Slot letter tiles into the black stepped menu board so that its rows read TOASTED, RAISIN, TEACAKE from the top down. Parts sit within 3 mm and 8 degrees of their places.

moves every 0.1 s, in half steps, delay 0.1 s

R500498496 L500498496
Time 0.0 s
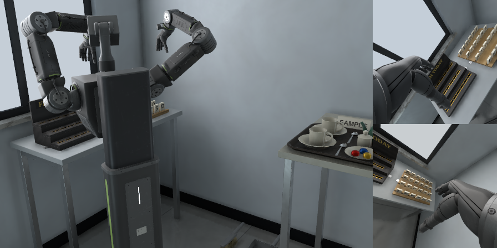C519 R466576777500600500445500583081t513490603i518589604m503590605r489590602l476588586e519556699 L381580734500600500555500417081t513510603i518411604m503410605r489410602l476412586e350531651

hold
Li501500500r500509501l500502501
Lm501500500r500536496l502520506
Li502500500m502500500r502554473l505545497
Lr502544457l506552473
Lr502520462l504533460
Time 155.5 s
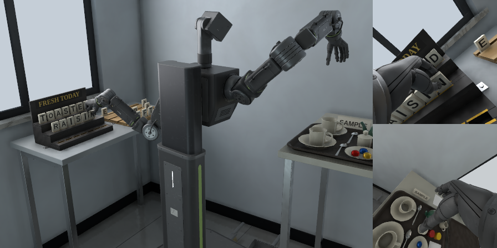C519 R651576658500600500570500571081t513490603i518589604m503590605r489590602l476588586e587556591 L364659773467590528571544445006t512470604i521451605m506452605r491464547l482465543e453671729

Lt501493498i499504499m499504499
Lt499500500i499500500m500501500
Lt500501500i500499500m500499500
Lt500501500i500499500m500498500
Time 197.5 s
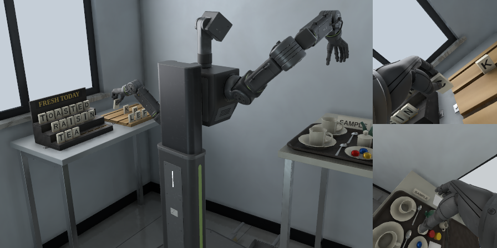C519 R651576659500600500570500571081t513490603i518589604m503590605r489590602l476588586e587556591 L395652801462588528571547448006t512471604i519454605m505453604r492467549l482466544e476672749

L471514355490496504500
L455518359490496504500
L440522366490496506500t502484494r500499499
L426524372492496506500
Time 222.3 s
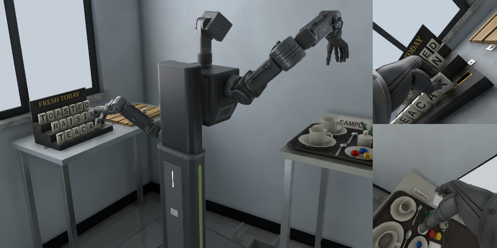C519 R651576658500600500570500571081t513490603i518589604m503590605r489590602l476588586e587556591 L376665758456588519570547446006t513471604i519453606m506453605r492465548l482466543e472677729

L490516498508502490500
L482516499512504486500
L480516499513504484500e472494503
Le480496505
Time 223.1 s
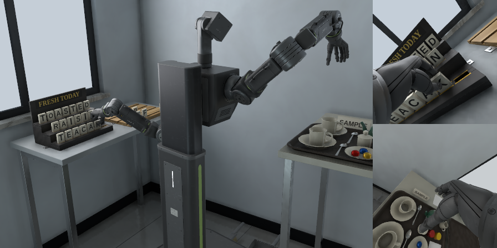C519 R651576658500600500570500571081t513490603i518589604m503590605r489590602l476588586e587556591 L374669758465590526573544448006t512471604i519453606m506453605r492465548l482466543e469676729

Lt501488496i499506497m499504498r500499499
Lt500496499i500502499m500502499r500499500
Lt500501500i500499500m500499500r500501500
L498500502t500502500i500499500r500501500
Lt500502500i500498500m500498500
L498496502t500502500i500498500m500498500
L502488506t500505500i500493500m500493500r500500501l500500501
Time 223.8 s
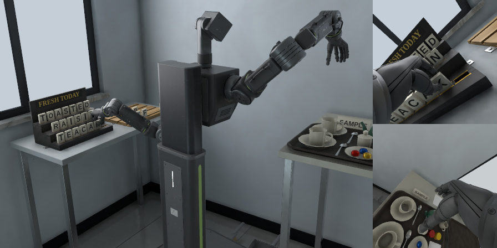C519 R651576658500600500570500571081t513490603i518589604m503590605r489590602l476588586e587556591 L374669758465590527573544448011t512474604i520451606m506450605r492465547l482466543e469676729

L510476514i500493500r500500503l500500502
L527462535t500502500r500501503l500501502
L546452559i500498500r500501505l500501505
L567458584e540498555
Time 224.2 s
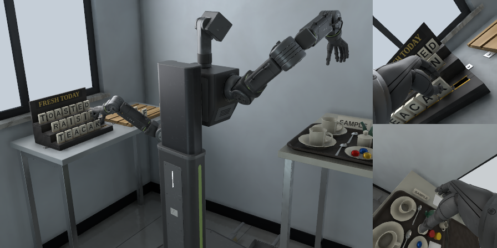C519 R651576658500600500570500571081t513490603i518589604m503590605r489590602l476588586e587556591 L376665761465590527573544448021t512478604i520444606m506444605r492466550l482466545e468676730

L583470599500500502500r500500503e564498562
L596484607502500504500r500500502e588496561
L606492605l501500501
L615494596502500504500r500500502
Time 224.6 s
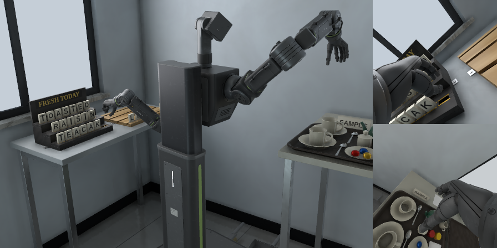C519 R651576659500600500570500571081t513490603i518589604m503590605r489590602l476588586e587556591 L389660777464590526573545448021t512477604i520444606m506444605r492467554l482467549e477676739

L621496590502502504500
L625502586e643466537
L621508582e660442553
L609514578e658424561
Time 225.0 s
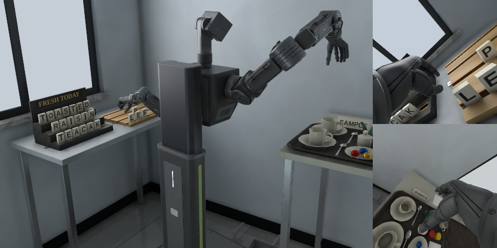C519 R651576658500600500570500571081t513490603i518589604m503590605r489590602l476588586e587556591 L409660791462589527572546448021t512477604i520444606m506444605r492467556l482467550e496673745

L588518573e638416557
L564520558500500500500e601428543
L539516541e567446530
L521512523e537468517
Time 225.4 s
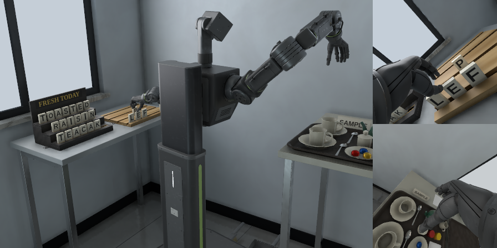C519 R651576659500600500570500571081t513490603i518589604m503590605r489590602l476588586e587556591 L423663802462588527572547448021t512477604i520444606m506444605r492467556l482467550e519661754

hold
hold
hold
hold
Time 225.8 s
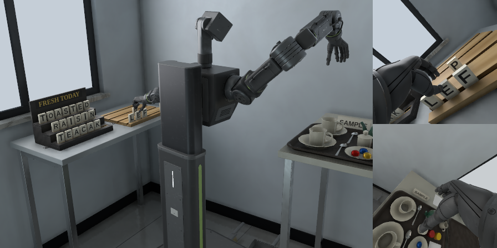C519 R651576659500600500570500571081t513490603i518589604m503590605r489590602l476588586e587556591 L424664804462588527572547448021t512477604i520444606m506444605r492467556l482467550e523657756

hold
hold
L496500498
L494500496
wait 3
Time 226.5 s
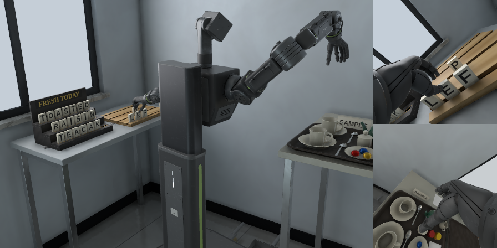C519 R651576659500600500570500571081t513490603i518589604m503590605r489590602l476588586e587556591 L424664804462588527572547448021t512477604i520444606m506444605r492467556l482467550e523658756

hold
L498512500e506494504
L498524500t500498500i500504500m500503500e512486508
L498536500t500496500i500506500m500505500e514482510
L498538500i500506500e514482510
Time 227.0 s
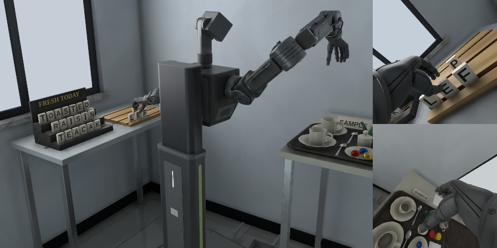C519 R651576659500600500570500571081t513490603i518589604m503590605r489590602l476588586e587556591 L424666804462588527572547448020t512477604i520445606m506444605r492467556l482467550e524657757

L498532500t500496500i500506500m500505500e512482512
L498520498t500497500i500506500m500505500e510484512
Lt500496500i500506499m500505500e506488510
Lt501500500i500503499m500501500
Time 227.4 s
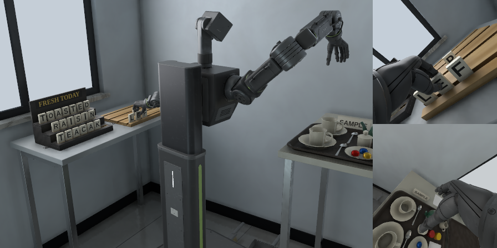C519 R651576659500600500570500571081t513490603i518589604m503590605r489590602l476588586e587556591 L424671804462588527572547448009t512473604i520452606m506451606r492467556l482467550e526654758

Lt501494498i499504498m499502498r500500499
L496502500t502487496i498506498m499505497r500500497l500500498
L496490500t502483494i498508497m499507496
L496476500e505478524
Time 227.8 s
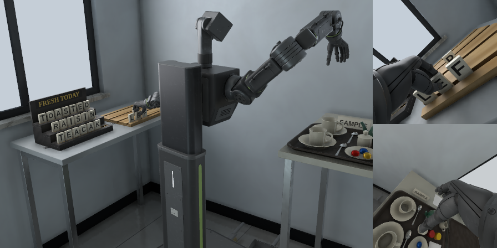C519 R651576659500600500570500571081t513490603i518589604m503590605r489590602l476588586e587556591 L424671804462588527572547448007t513472604i520453606m505452605r492467554l482467549e526653759

L498446500i498509496m500507497r500500498l500500498e510450548
L496422498r500500498
L484406489r500500498l501500498
L469408475i499508497r500500498l501499498
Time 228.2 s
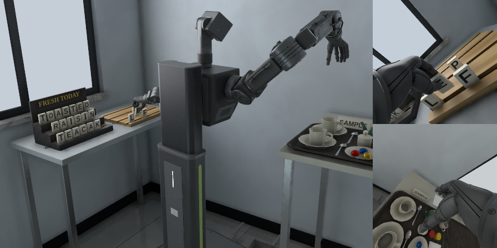C519 R651576659500600500570500571081t513490603i518589604m503590605r489590602l476588586e587556591 L424663804462588527572547448006t512472604i519454605m506453604r492467552l482467547e527648765

L444430456500500500500
L422458437498500502500r500500498l500500498
L403482423494498504500
L395498415492498506500
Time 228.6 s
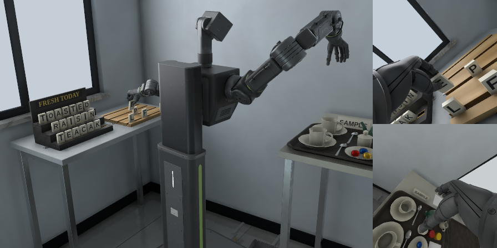C519 R651576659500600500570500571081t513490603i518589604m503590605r489590602l476588586e587556591 L415652797462588527572547448006t512472604i520454605m506453605r492467549l483466544e519646773

L395510411490496508500r499499499l500499499e378548504
L399520409488496508500e386546494
L405530407488496508500e395544481
L411540409e405542471
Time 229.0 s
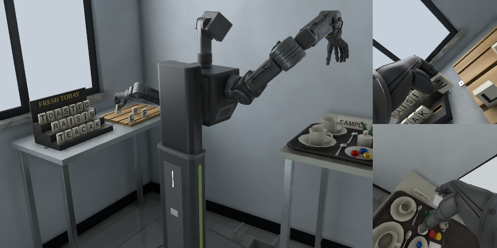C519 R651576659500600500570500571081t513490603i518589604m503590605r489590602l476588586e587556591 L399654783458588521571547447006t512472604i520454605m506453605r492466548l482466543e500655774

L425544416494498504500t501484494r500499499l500499499e423536467
L440544428
L458536445
L471526463
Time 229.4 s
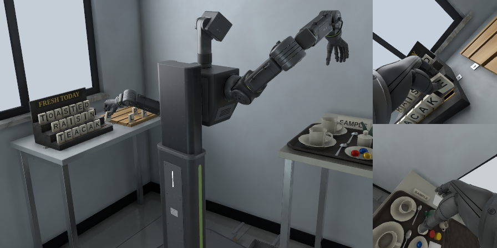C519 R651576659500600500570500571081t513490603i518589604m503590605r489590602l476588586e587556591 L387661770456588518570547446006t512472604i520454605m506453605r492465547l482465543e486661770

L483516479
hold
L498502496
hold
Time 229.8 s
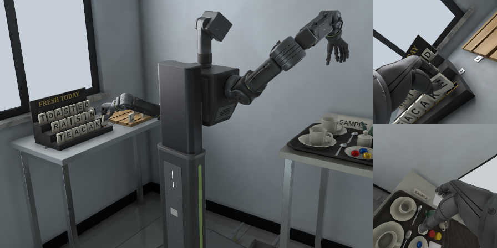C519 R651576659500600500570500571081t513490603i518589604m503590605r489590602l476588586e587556591 L384663767455588518570547446006t512472604i520454605m506453605r492465547l482465543e483663767

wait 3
L500500502
L502500502
hold
hold
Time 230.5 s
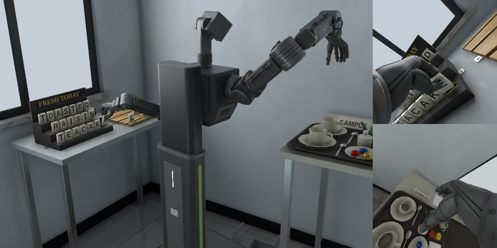C519 R651576659500600500570500571081t513490603i518589604m503590605r489590602l476588586e587556591 L385664767455588518570547446006t512472604i520454605m506453605r492465547l482465543e483663767

hold
L488500504502492500500t503484494i499507498m499506498r500499500
L480502509504488498500
L484506511504488498500
L494508506
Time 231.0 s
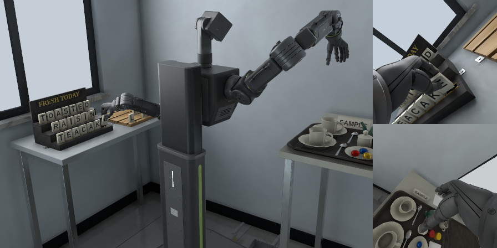C519 R651576658500600500570500571081t513490603i518589604m503590605r489590602l476588586e587556591 L383664767455588517572547448006t512471604i521454606m506452605r492464547l482465543e483662768

L504510502502496500500
L508510500
L508512500
L508514500
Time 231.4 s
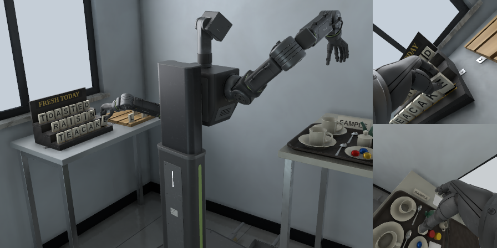C519 R651576659500600500570500571081t513490603i518589604m503590605r489590602l476588586e587556591 L383665768455588517573547451006t512471604i521454606m506452605r492464547l482465543e484661769

L498514500504502494500
L490516500508502490500
L480518501511504484500i497508497m499507497
L478518501513504484500
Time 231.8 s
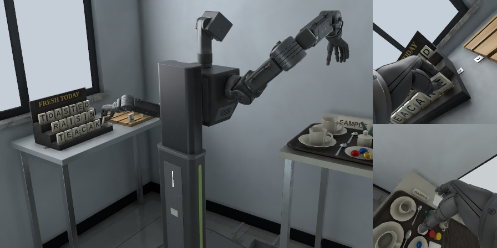C519 R651576658500600500570500571081t513490603i518589604m503590605r489590602l476588586e587556591 L384667768457588518574547452005t512471604i521454606m505452605r492464547l482465543e485662768

L484512499510504488500
hold
hold
hold
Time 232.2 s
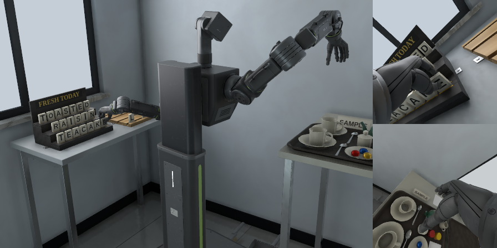C519 R651576658500600500570500571081t513490603i518589604m503590605r489590602l476588586e587556591 L381669768464590524577544453005t512471604i520453606m505452606r492464547l482465543e480662769

hold
L496500500t502489497i499507498m500506497
Lt501496499i500502499m500502499
Lt500501500i500499500m500499500
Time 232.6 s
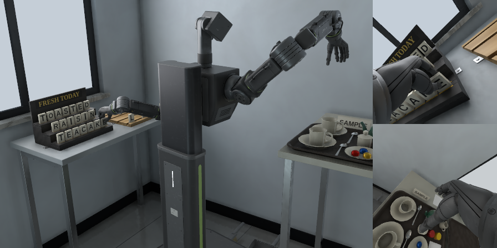C519 R651576658500600500570500571081t513490603i518589604m503590605r489590602l476588586e587556591 L381669768464590524577543453006t512471604i520453606m505452606r492464547l482465543e479662768

L498500500t500501500
L498498500t500502500i499498500m500498500
L500496500t500502500i499498500m500498500e498494508
L502488504t500506500i500493500m500493500r500500501l500501501
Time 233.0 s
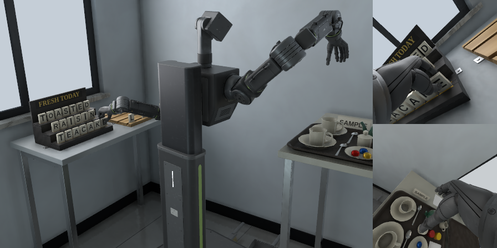C519 R651576659500600500570500571081t513490603i518589604m503590605r489590602l476588586e587556591 L381669768464590524577544453010t511473604i519451606m505450606r492464547l482465543e479662768

L506476508t501506500i500493499m500494499r500501504
L517454521t501503500r500501503l500502504
L529436535502500502500r500501505l500501503
L546426555504502508500t501505501i501493500m500494500r500501504l501501505
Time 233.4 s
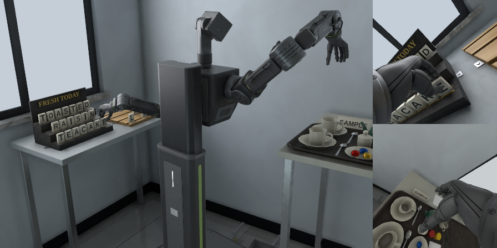C519 R651576659500600500570500571081t513490603i518589604m503590605r489590602l476588586e587556591 L382666770464590524577544453022t512478604i519445605m505444605r492465550l482466544e479660770

L560426572508504514500t500506500i501493500m500493500r500501504
L567432588513506522500t500506500r500500502l500500503
L565440600517508525500t500503500r500500501e600480509
L560452610517508525500r500500501l500500501e598478505
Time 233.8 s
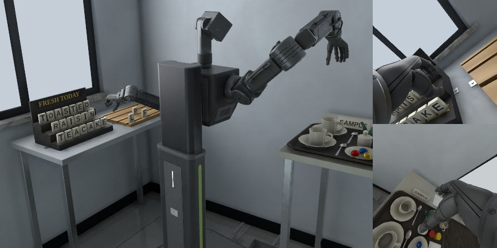C519 R651576659500600500570500571081t513490603i518589604m503590605r489590602l476588586e587556591 L390654780459587528573550453033t512483604i520438605m505437605r492466555l482467549e488657774

L552462614515508524500e590476503
L542470607511506518500
L533476593
L522482571
